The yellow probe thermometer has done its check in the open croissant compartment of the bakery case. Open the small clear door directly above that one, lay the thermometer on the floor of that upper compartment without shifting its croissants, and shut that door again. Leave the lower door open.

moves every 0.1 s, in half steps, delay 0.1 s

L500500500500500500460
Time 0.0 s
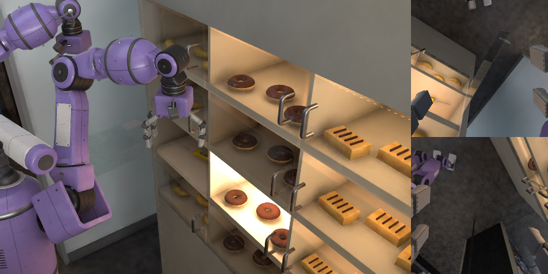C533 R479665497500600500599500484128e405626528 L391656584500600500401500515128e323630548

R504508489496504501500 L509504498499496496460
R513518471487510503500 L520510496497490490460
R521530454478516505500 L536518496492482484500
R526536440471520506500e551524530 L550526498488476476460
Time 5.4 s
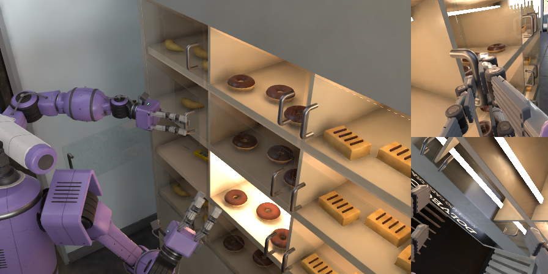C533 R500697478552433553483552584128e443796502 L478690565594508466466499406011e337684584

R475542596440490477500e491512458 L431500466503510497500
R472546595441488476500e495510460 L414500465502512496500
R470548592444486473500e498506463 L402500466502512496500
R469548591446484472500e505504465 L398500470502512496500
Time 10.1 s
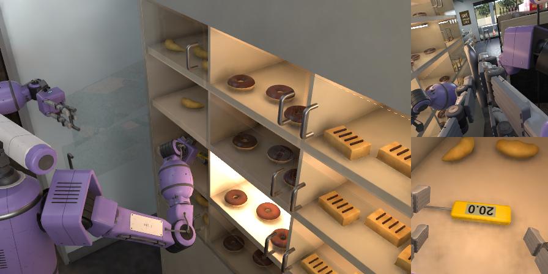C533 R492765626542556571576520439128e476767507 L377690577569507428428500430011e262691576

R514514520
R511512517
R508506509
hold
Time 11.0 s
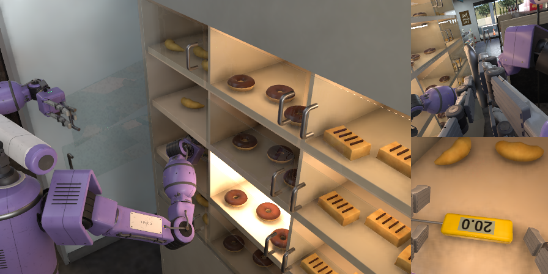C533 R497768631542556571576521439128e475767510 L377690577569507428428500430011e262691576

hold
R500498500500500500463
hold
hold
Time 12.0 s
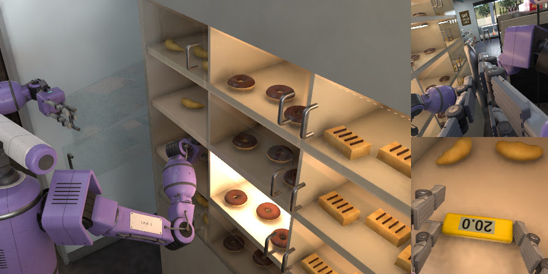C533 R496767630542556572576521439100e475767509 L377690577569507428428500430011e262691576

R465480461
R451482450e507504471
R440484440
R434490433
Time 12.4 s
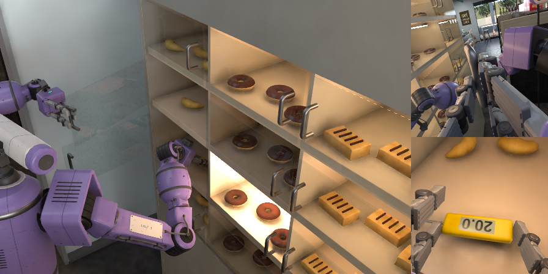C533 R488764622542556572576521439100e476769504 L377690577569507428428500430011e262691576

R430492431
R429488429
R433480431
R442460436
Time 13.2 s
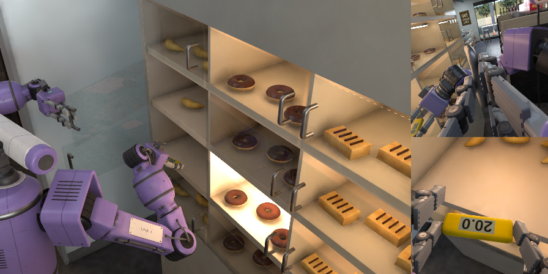C533 R463746593542556572576521439100e477769499 L377690577569507428428500430011e262691576

R500400482e559384524
R507396484e562366509
R511398488e555362494
R512400490e543360480
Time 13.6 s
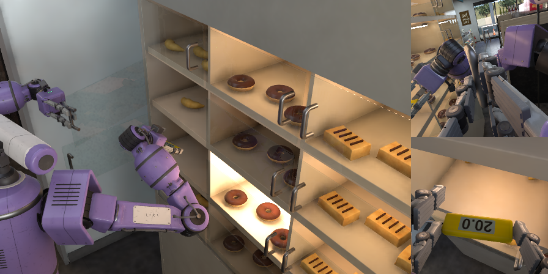C533 R464725589542556571576521439100e488746505 L377690577569507428428500430011e262691576

R512398490e533362468
R513410494e521378459
R514426499e509398461
R518450506e503430466
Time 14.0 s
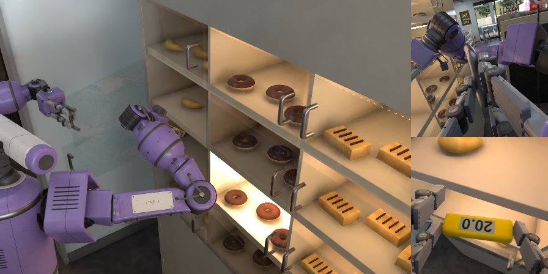C533 R467705588542556571576521439100e495717499 L377690577569507428428500430011e262691576

R519476513e500468482
R512490511
hold
hold
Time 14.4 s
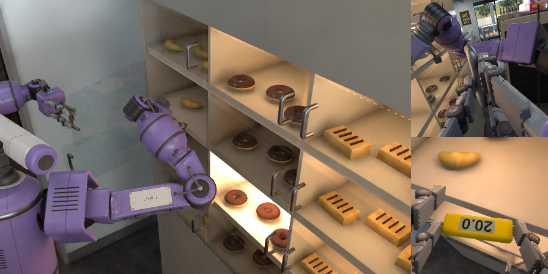C533 R470700590542556571576521439100e496707494 L377690577569507428428500430011e262691576

hold
R518500503500504500500
R537500511500506500500
R556502518500510500500
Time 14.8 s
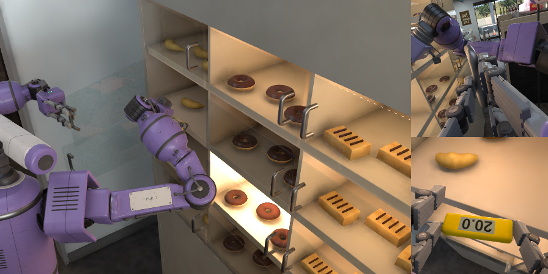C533 R472700591543556571575521438100e496708494 L376690577569507428428500430011e262691576

R567506522500512500500
R568512526502510499500
R557516528
R540516527
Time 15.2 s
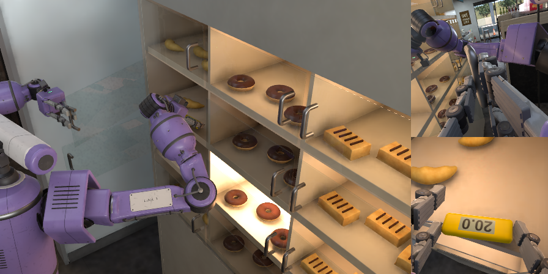C533 R486702596548556567571521432100e496710493 L377690577569507428428500430011e262691576

R526516522
R518514519
R516512516
R508508509
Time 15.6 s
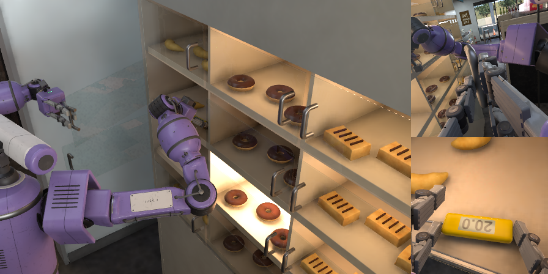C533 R493705601548556568570521432100e496713494 L377690577569507428428500430011e262691576

hold
hold
R500502500500500500528
hold
hold
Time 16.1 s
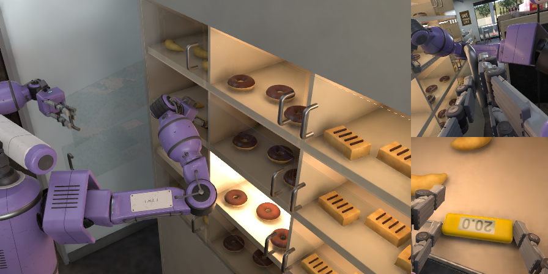C533 R493706602548556568571521432100e496713494 L377690577569507428428500430011e262691576

hold
hold
hold
R494494492
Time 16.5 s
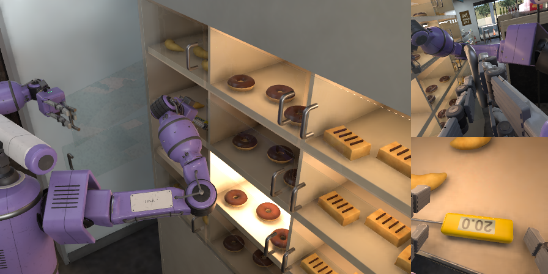C533 R493706602548556568571521432128e496713494 L377690577569507428428500430011e262691576

R483486483
R473480473
R462480467
R452482457
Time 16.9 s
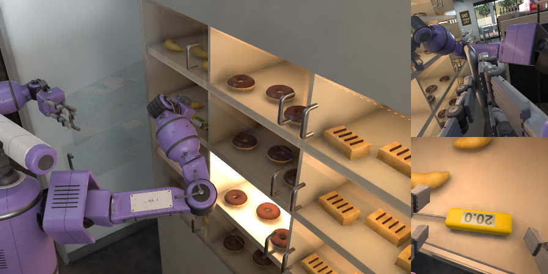C533 R490704598548556568571521432128e496712493 L377690577569507428428500430011e262691576

R437482446498500501500
R429486442498494501500
R430494444496484501500e503490472
R440500443494474502500e502510467
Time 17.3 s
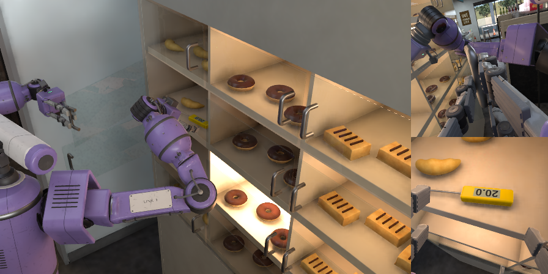C533 R477700587547556569572521434128e496709491 L376690577569507428428500430011e262691576

R452498439493466504500e504546473
R468500436493464504500e503564472
R481500430494464502500e499566464
R491496427497464500500e496562454 L506500492
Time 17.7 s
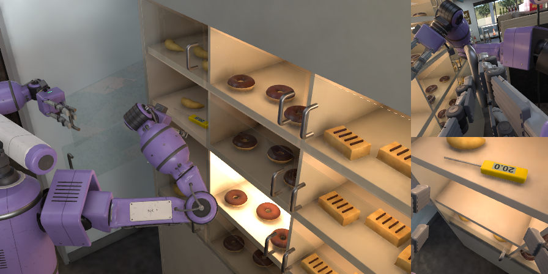C533 R467700574529559575585520451128e497717485 L376690577569507428428500430011e262691576

R499498426497462500500e492560450 L519500482500498500500
R506496425498462501500e490554446 L536500468500494500500
R511496426500464500500e487548443 L554500458502494499500
R514498426500464500500e485542445 L569500451502492499500
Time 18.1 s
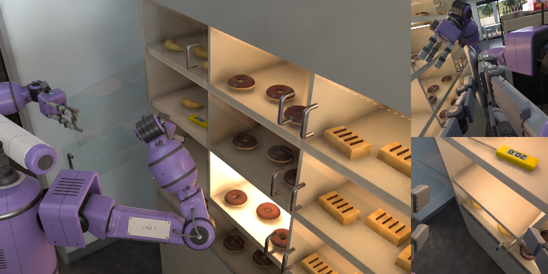C533 R466699558507560580595519477128e495731474 L381690573572507431431499428011e262691576

R517494426503464500500e483534439 L583500450502492499500
R516496432503466500500e483526439 L590500452503492500500
R516496438504468502500e483516442 L594500456503490500500
R513496450504474502500e486512455 L596500462503490500500
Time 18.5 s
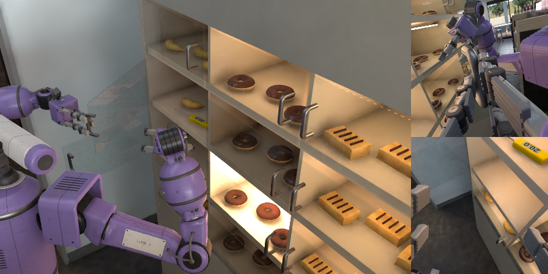C533 R469698542486558580598519503128e491739462 L398690563577506436436499423011e269690580

R511498463503482500500e489508465 L598500468503490500500
R507498476503488500500e493504482 L601500474503490500500
Re497502490 L603500480503490500500
R502500499 L604500487503490500500
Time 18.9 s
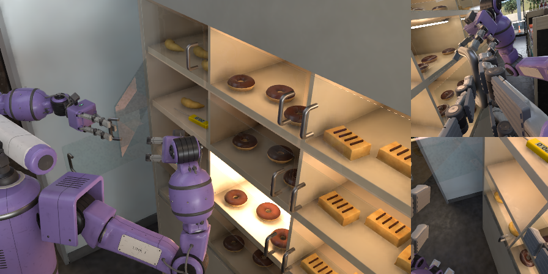C533 R471697534473556579596519519128e489741454 L419690557582506444444499417011e284688585

L605500492503488500500
L604500500503488500500
L603500506503490500500
L604500513504488502500
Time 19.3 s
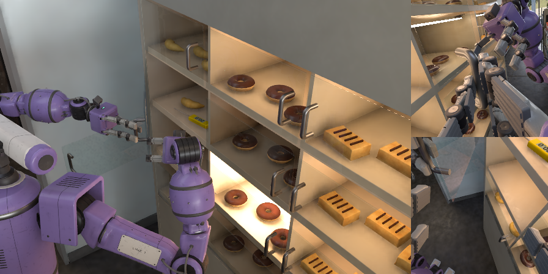C533 R471697533473556578596519519128e489741453 L441690555587506452452499413011e303687589

L603500518504488502500
L598500525503488500500
L594500529503488500500e583488484
L579500530503490500500
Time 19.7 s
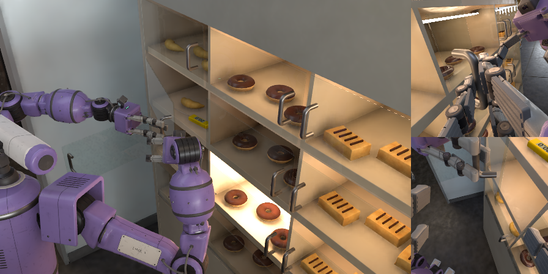C533 R471697533473556578596519519128e489741453 L463690558591506459459499409011e323687588

L561500527504492502500
L545500523504494502500
L532500517503496500500
L526500515503496500500
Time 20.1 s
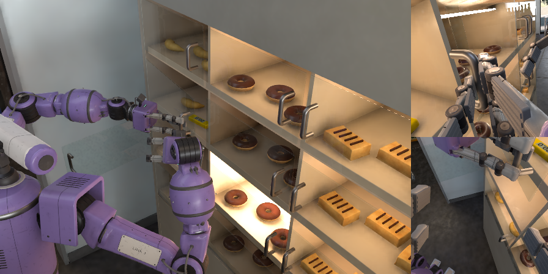C533 R471697533473556578596519519128e489741453 L478690564593506465465499406011e335686585

L521500513
L520500515504498502500
L519500513504498502500
L512500511
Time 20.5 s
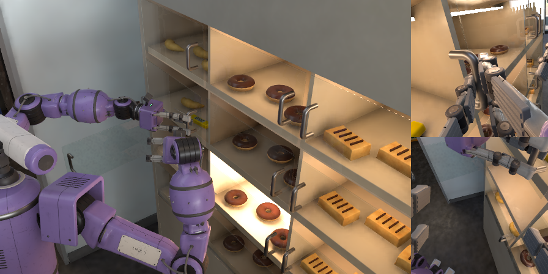C533 R471697533473556578596519519128e489741453 L482690566594506467467499406011e340686584

hold
L500500503503500500516
hold
hold
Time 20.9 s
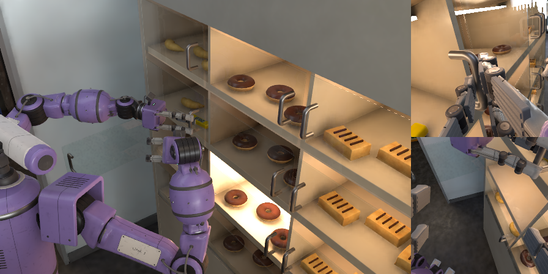C533 R471697533473556578596519519128e489741453 L485690567595506468468498405011e342686583

L500500500503500500500
hold
hold
L496500501
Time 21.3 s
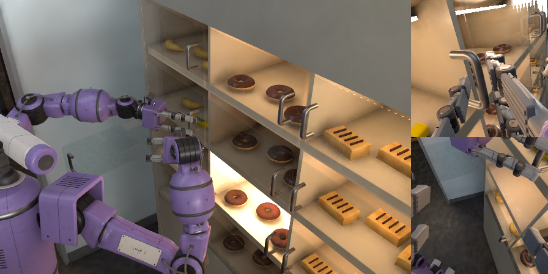C533 R471697534473556578596519519128e489741453 L485690568595507468468500405027e342686583

L484500503
L471498506
L459496510
L449496516
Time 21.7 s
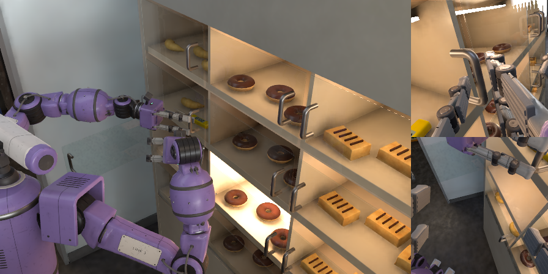C533 R471697534473556578596519519128e489741453 L482690568595507468468500405027e339686584

L440496518
L429496514500502500533
L420496506
L422496500
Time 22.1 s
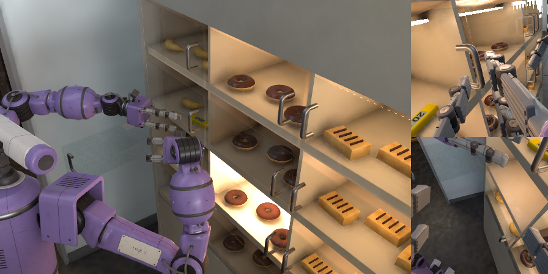C533 R471697534473556578596519519128e489741453 L468689572595507468468500405027e325685587

L431496492e432486502
L446498491e446486498
L462498492e460494499
L478498495e476498499
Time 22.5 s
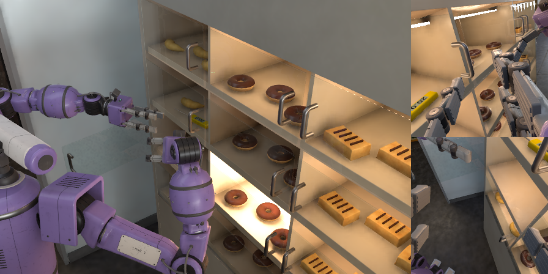C533 R471697534473556578596519519128e489741453 L454689571595507468468500405046e310683588

L492502499e490500500
Le499498498
L500500500
hold
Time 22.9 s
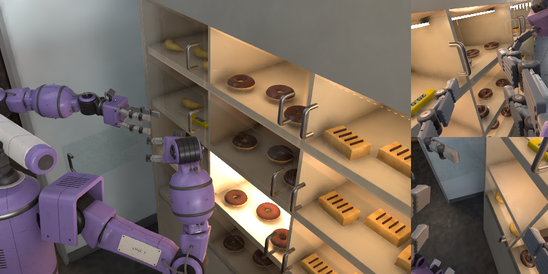C533 R471697534473556578596519519128e489741453 L450688570594507468468500405060e307683588

hold
hold
hold
hold
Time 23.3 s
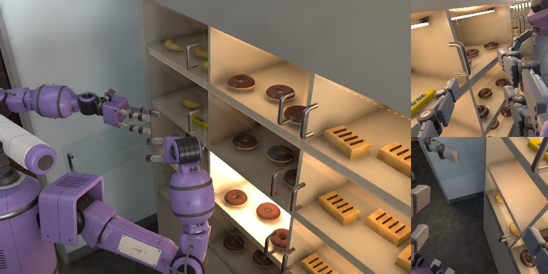C533 R471697534473556578596519519128e489741453 L450688570594507468468500405060e307683588

hold
hold
hold
hold
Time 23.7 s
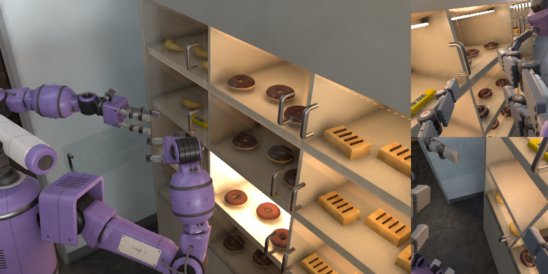C533 R471697533473556578596519519128e489741453 L450688570594507468468500405060e307683588

done
